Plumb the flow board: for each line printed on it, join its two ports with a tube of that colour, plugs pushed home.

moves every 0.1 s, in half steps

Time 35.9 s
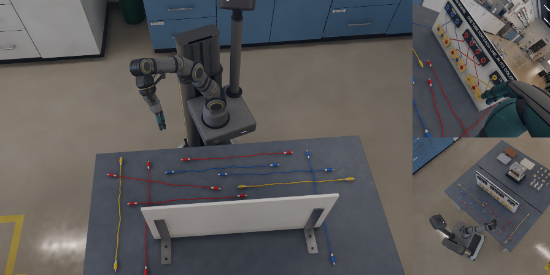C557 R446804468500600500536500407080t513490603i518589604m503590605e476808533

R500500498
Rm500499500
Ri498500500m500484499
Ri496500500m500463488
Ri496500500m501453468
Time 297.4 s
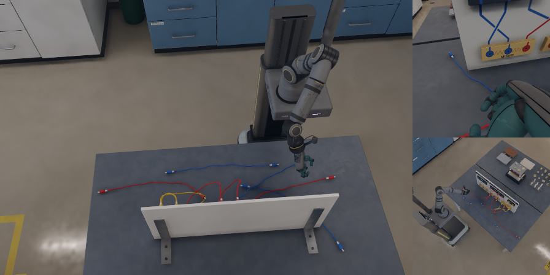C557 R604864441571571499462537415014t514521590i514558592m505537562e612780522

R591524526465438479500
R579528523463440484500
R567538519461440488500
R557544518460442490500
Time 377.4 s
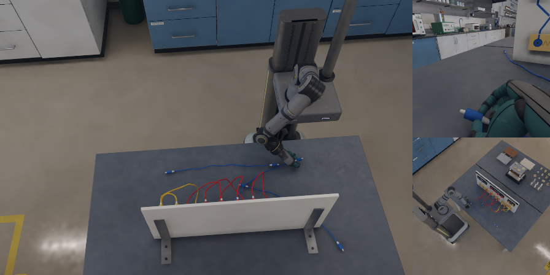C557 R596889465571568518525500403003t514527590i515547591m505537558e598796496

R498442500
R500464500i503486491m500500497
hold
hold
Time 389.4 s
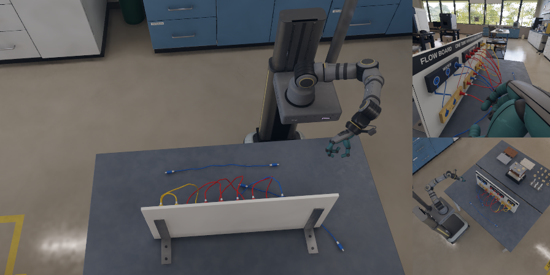C557 R619826432497575433400501505015t514520591i514559591m505537562e667816536

B503461501
B504450501
B505445501
B505447501
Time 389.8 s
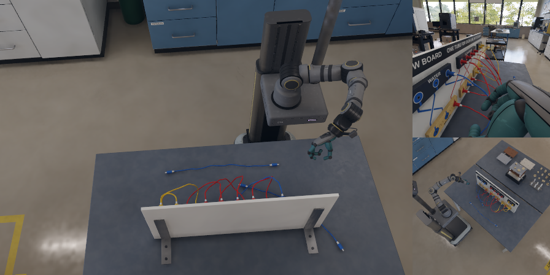C557 R599826429498575433400501505015t514520591i514559591m505537562e648816533

B505455501
B503467500
B502483500
B507495500
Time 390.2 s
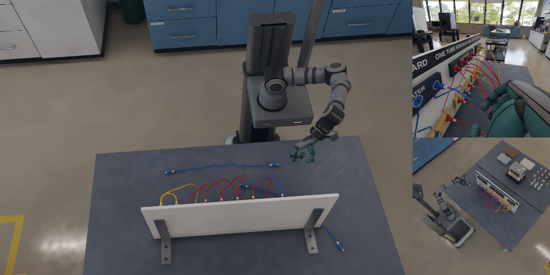C557 R584826427498575433400501504015t514520591i514559591m505537562e633816531

B519501500
B532501500
B536500500
B529500500
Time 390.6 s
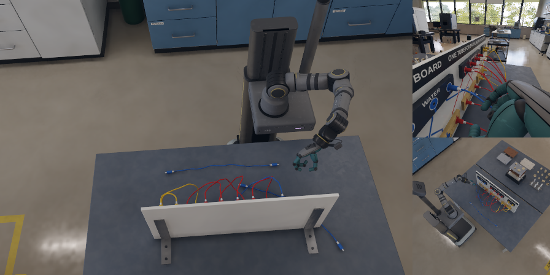C557 R586826415498575434400501504015t514520591i514559591m505537562e634816519

hold
hold
hold
hold
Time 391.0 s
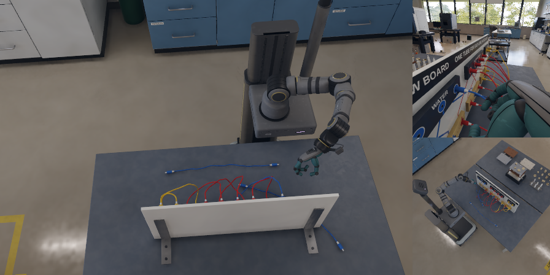C557 R586825413498574433400501504015t514520591i514559591m505537562e634816516

hold
hold
hold
R520512493
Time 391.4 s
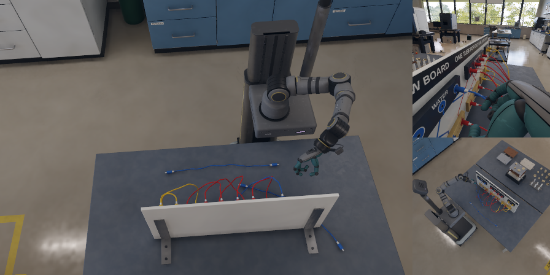C557 R586826413498575433400501504015t514520591i514559591m505537562e634816516

R543524486500498498500
R573540475498492496500
R591550468496486494500
R603558464496482492500i500499500
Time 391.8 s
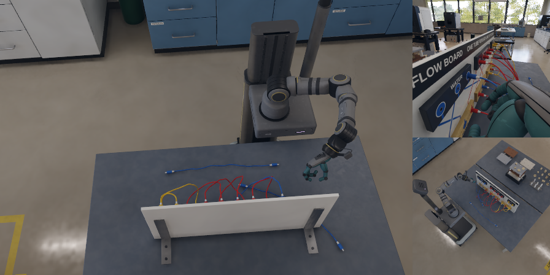C557 R598832409502574432400503500015t514520591i514559591m505537562e635819517

R610566459496480492500
R610570455496478492500t500503499i500497499m500500499
R606574451494476494500t500501500i500499500m501500500
R598580446494476496500m501500500e501542482
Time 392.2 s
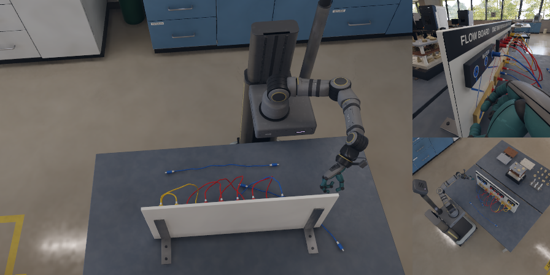C557 R615843402512572431401506488013t514522590i514557591m505537562e636823516

R590588442494474496500m500500501e501550472
R575596435494474498500e496552462
R557604430494472500500
R537612424494472502500
